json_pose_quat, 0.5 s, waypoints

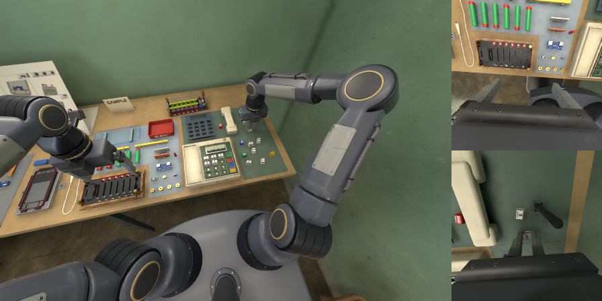R 511 -225 21, 0 0 -100, 3 -100 0, 17. L 301 265 178, 0 0 -100, 0 -100 0, 110. Base. Head -12 57. Camera 40 -14 607, 53 -11 -84, -20 -98 0
{"right": {"position": [0.511, -0.225, 0.021], "rotation": [0.000, 1.000, 0.014, 0.000], "gripper": 0.017}, "left": {"position": [0.301, 0.265, 0.178], "rotation": [0.000, -1.000, 0.000, 0.001], "gripper": 0.110}, "base": [0.000, 0.000, 0.000], "head": [-0.203, 0.999]}

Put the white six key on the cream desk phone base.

{"right": {"position": [0.457, -0.169, 0.069], "rotation": [0.000, 1.000, 0.012, 0.001], "gripper": 0.015}}
